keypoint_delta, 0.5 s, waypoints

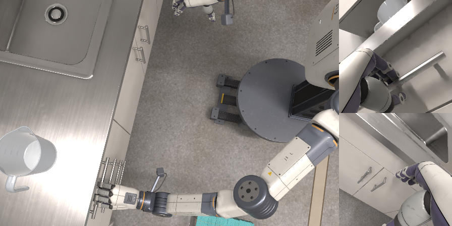R 81 894 474, 0 100 0, -98 0 21, 96, tips 15 -12 123, 21 106 124, 4 106 125, -13 107 122, -28 104 102. L -229 1049 -50, -89 42 19, 41 91 -9, 12, tips 15 -31 124, 21 -56 126, 4 -60 126, -12 -60 122, -28 -62 109. Base. Camera 1849, 0 98 18, 100 0 0

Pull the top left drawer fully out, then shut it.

R500500500 L500500500495489501505511499t500491500i500504500m500509500r500509500l501503500
